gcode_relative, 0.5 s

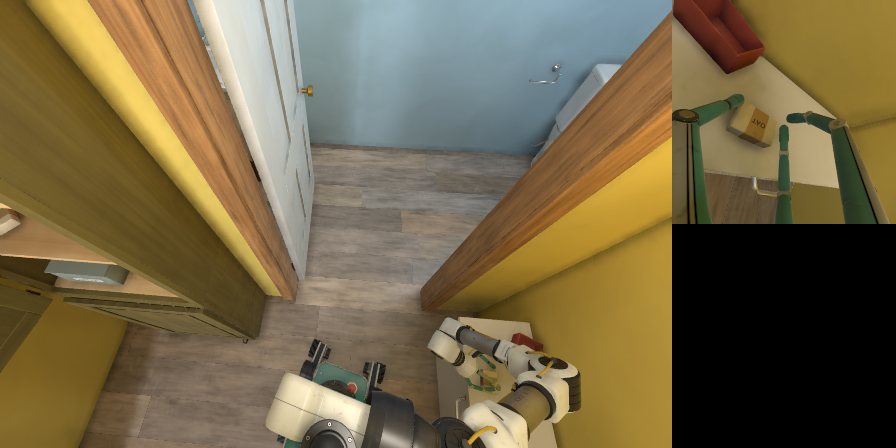R 274 -543 578, -16 -86 -49, -95 -1 32, 51, tips 0 -74 199, 10 5 200, -9 5 199. Base. Camera 96 13 1817, 45 16 -88, 33 -94 -1

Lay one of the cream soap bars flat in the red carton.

G91 G1 X10.3 Y6.9 Z-5.0 A0.4 B-5.8 C-17.4 S50.8
